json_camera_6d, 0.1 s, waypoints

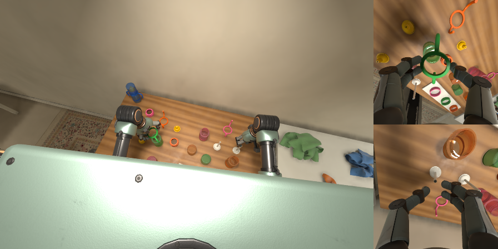R 303 97 765, 0 43 90, -100 9 -5, 22, tips 0 -20 145, 12 19 147, -12 18 147. L -181 41 754, 13 33 93, 81 -58 9, 53, tips 0 35 145, 12 -35 146, -12 -35 146. Base. Camera 874, 0 -42 -91
{"right": {"position": [0.303, 0.097, 0.765], "rotation": [0.100, 0.901, -0.423, -0.995, 0.089, -0.046], "gripper": 0.022, "thumb": [0.000, -0.020, 0.145], "index": [0.012, 0.019, 0.147], "middle": [-0.012, 0.018, 0.147]}, "left": {"position": [-0.181, 0.041, 0.754], "rotation": [-0.572, -0.745, 0.344, 0.809, -0.581, 0.089], "gripper": 0.053, "thumb": [0.000, 0.035, 0.145], "index": [0.012, -0.035, 0.146], "middle": [-0.012, -0.035, 0.146]}, "base": [0.000, 0.000, 0.000]}

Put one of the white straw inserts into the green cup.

{"right": {"position": [0.305, 0.097, 0.766], "rotation": [0.104, 0.900, -0.423, -0.994, 0.089, -0.055], "gripper": 0.021, "thumb": [0.000, -0.020, 0.145], "index": [0.012, 0.019, 0.147], "middle": [-0.012, 0.019, 0.147]}, "left": {"position": [-0.180, 0.052, 0.776], "rotation": [-0.572, -0.747, 0.339, 0.810, -0.579, 0.093], "gripper": 0.038, "thumb": [0.000, 0.022, 0.142], "index": [0.012, -0.024, 0.144], "middle": [-0.012, -0.024, 0.144]}, "base": [0.000, 0.000, 0.000]}
